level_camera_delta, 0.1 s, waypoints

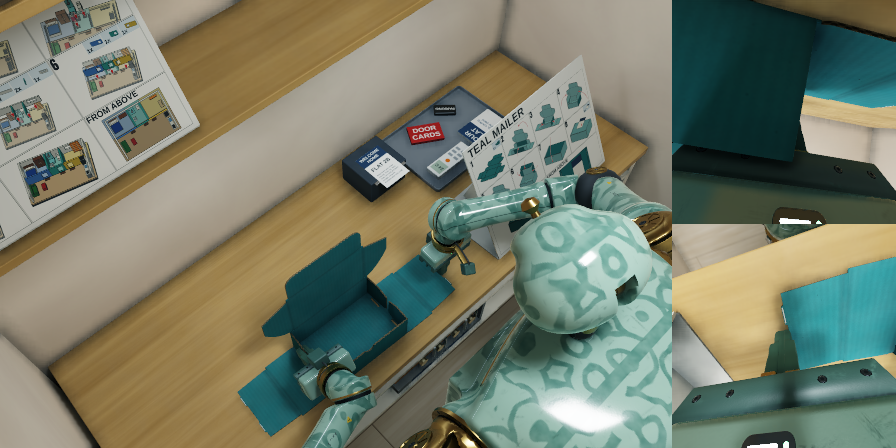R 179 1340 782, -1 100 2, -77 1 -63, 0. L -128 1314 571, -50 56 67, -80 0 -60, 2. Base. Camera 1365, -4 83 56, 100 5 0

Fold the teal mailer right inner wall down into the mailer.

R490482493493499513500 L499512503499501499498 B500500500
